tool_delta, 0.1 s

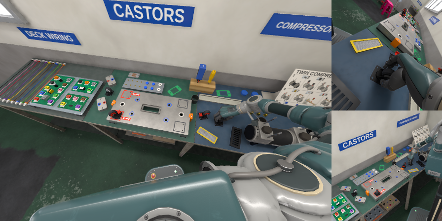R 371 685 311, 0 100 0, -99 0 11, 35, tips 15 22 124, 24 71 126, 6 72 125, -10 40 66, -22 39 59. Base. Head -10 60. Camera 720, 0 87 49, 100 0 0

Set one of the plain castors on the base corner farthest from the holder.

R500500500500500500476t500510500i500491500m500489500r500500500l500500500 B500500500 E501500
